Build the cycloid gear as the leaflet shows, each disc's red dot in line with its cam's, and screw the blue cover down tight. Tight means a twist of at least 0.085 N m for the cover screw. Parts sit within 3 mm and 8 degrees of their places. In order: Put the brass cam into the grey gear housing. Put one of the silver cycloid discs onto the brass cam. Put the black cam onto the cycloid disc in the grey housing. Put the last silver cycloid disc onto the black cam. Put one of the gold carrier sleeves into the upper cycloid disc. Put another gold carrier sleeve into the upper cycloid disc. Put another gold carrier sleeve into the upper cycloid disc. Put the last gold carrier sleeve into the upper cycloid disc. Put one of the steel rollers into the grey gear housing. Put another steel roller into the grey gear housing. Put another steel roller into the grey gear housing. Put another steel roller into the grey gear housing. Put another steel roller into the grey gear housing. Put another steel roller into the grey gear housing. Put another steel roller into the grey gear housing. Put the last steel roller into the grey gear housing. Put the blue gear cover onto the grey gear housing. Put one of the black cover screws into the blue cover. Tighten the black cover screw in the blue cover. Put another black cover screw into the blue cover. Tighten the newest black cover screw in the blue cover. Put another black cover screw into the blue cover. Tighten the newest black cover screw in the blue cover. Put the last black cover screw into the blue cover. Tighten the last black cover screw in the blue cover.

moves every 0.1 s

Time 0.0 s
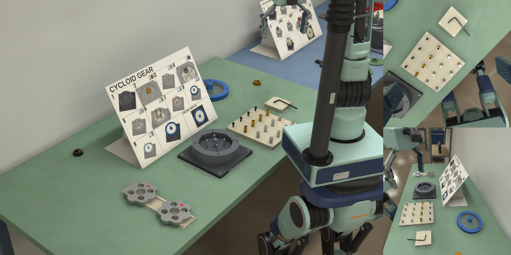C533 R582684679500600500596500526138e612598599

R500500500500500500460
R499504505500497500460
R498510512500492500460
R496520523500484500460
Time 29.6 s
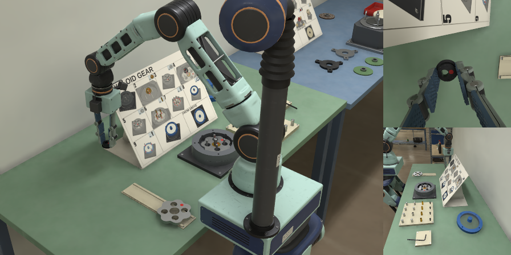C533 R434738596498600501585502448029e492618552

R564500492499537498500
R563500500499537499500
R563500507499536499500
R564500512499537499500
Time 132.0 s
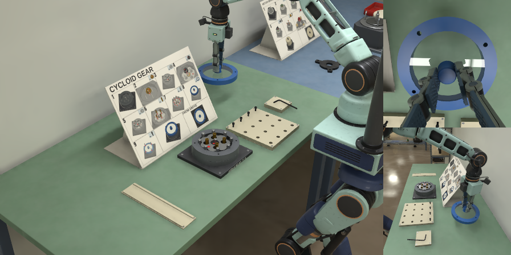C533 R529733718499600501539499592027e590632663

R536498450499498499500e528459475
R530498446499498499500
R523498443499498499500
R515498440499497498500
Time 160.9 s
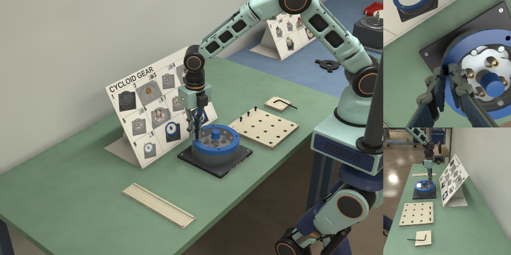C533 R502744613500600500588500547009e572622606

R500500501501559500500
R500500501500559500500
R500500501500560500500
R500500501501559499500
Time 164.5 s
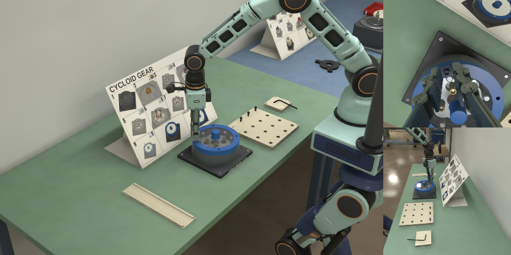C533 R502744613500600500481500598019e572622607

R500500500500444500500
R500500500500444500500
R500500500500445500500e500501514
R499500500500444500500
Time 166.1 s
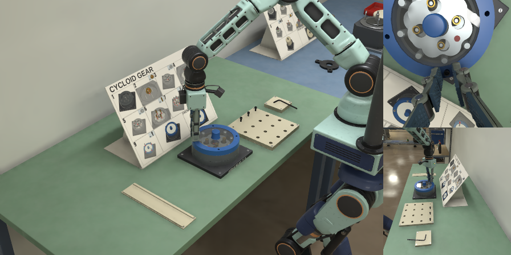C533 R502744613500600501519501402019e572628635

R501501500499474500500e500522536
R500500500500483500500e500520531
hold
hold
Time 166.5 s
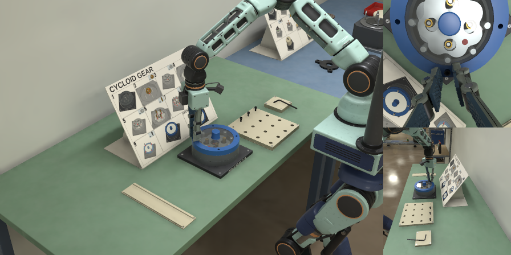C533 R502744613500600501538501408019e572634646

hold
R500500501499500500481
R500500500
hold
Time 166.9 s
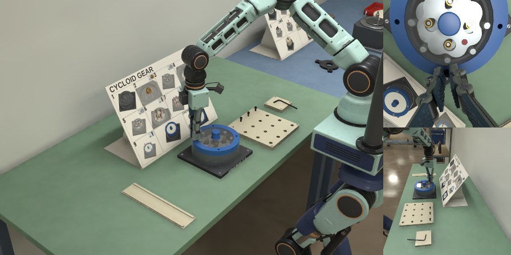C533 R502744614500600500538500408009e572635646

hold
hold
hold
R500500500500503500500
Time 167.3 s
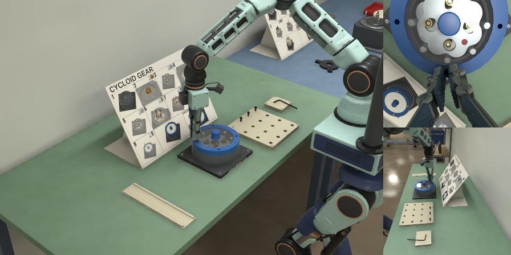C533 R502744614500600500538500407008e572635646

R500500500500522500500
R500500500501544500500
R500500500501556500500
R500500500500559500500
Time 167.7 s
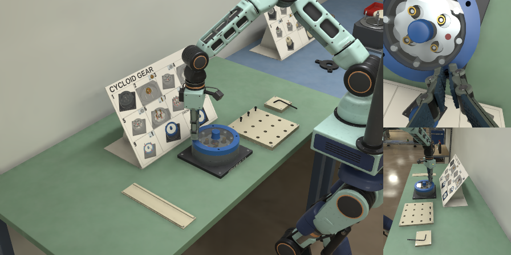C533 R502744613500600501473501404008e572631641

R500500500500561500500
R500500500500560499500
R500500500501559499500
R500500500501560500500
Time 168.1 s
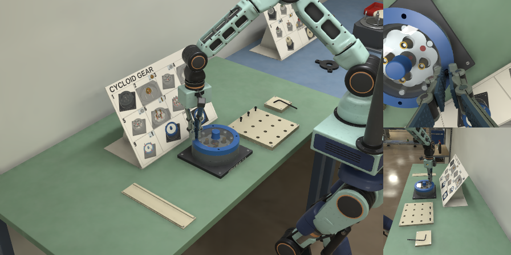C533 R502744613500600500408501461008e572627633

R500500501501559500500
R500500501500559500500
R500500501500560500500
R500500501501560500500
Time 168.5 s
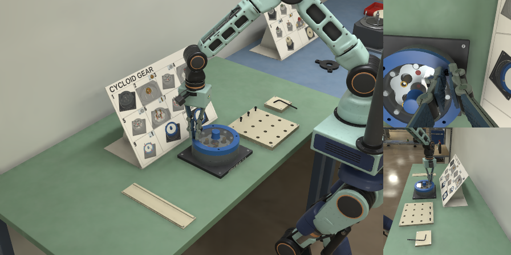C533 R502744613500600500412500548008e572624625

R500500501501560499500
R500500501500559499500
R500500501500559500500
R500500501501560500500
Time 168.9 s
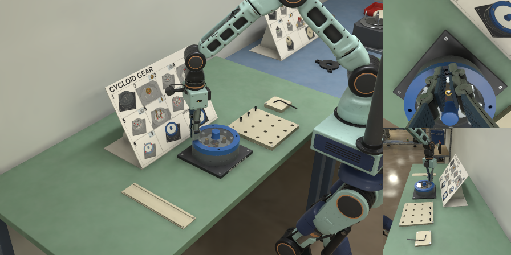C533 R502744613500600500482500598008e572622617

R500500501501559500500
R500500501501559500500
R501500501500560500500
R501500501500560500500
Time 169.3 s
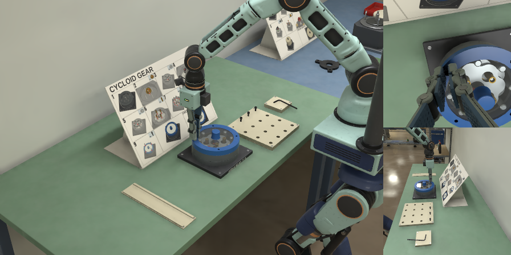C533 R502744613500600499565501576008e572622609

R500500500501560499500
R500500500501559499500
R500500500501559500500
R501500500500561500500
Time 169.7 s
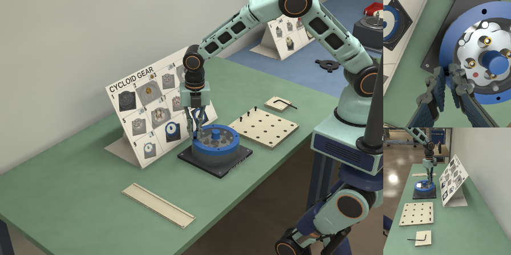C533 R502744613500600500600500496009e571622601

R501500499500560500500
R500501499500559500500
R500501500501559500500
R500501500500560500500
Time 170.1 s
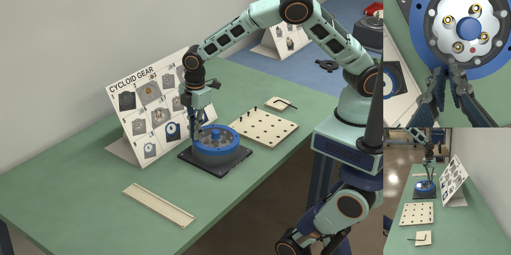C533 R502744613500600500560500420009e571624594

R500501500500561500500
R500501500500559500500
R499501500501547500500
R500501500501535499500
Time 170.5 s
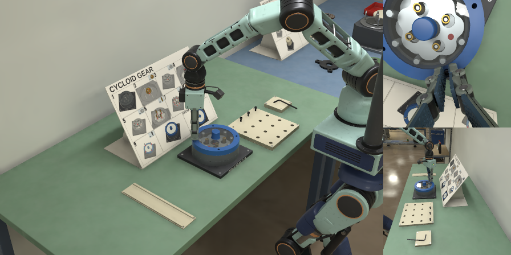C533 R502744613500600500487500401008e570626586

R500501501500530499500e497510482
R501502501500528500500e495520467
R500501501501521500500e496522464
hold
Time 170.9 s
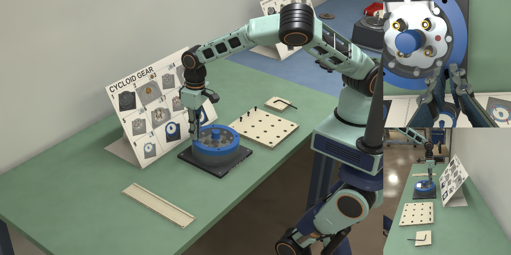C533 R502744613500600499454499411009e569633575

hold
R500501501501500500516
hold
hold
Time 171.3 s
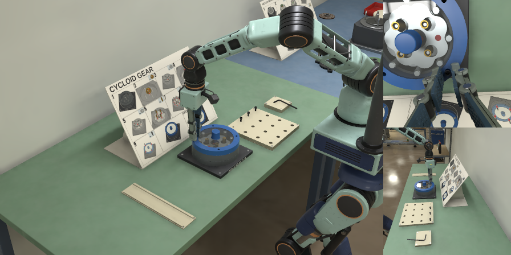C533 R502744613500600500454500411021e569634574

hold
hold
R500494499e502500497
R500484499e505498495
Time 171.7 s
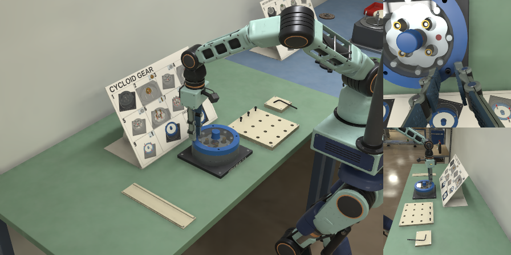C533 R502742613500600500454500411025e569634573

R502474502500495500500e509491499
R506469508500486500500e512483506
R513476516500474500500
R518489522500462500500
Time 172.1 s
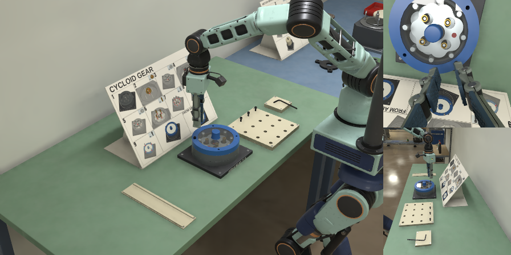C533 R506731617499600500481500402025e574627575

R521498525500454499500
R523500527500452499500
R524499527500451499500
R523499526500452500500
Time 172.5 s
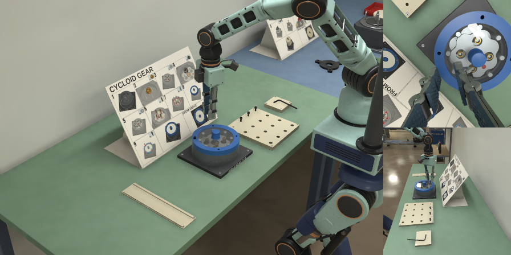C533 R516731629500600500550500414025e579618587

R522500526500452500500
R523500527500451499500
R523499527500452499500e511489523
R523499526500452500500
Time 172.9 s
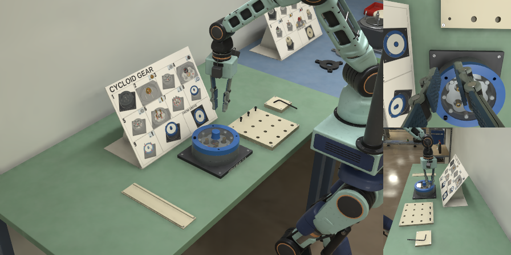C533 R526731641500600500595500468025e584612598

R523500526500451500500
R523500527500451499500
R523500528500451499500
R523500527500452500500
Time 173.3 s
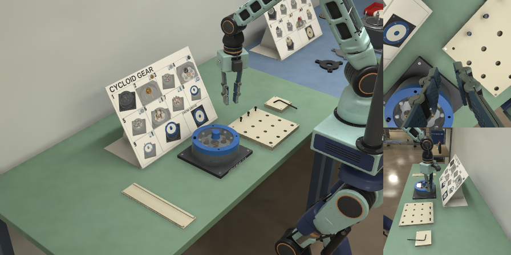C533 R536731652500600500592500540025e590608609

R523500526500452500500
R523500526500452499500
R519507523500459499500
R515518517500469500500e495504513
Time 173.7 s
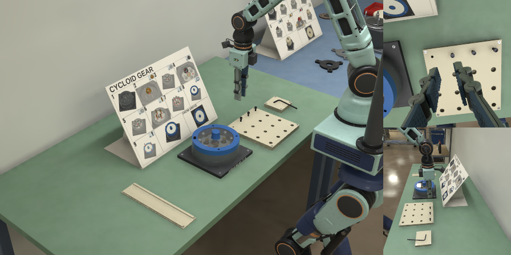C533 R545733663500600500549500587025e595607618

R509528510500481500500
R503533504501491500500
R501535501
R501535499500500500500
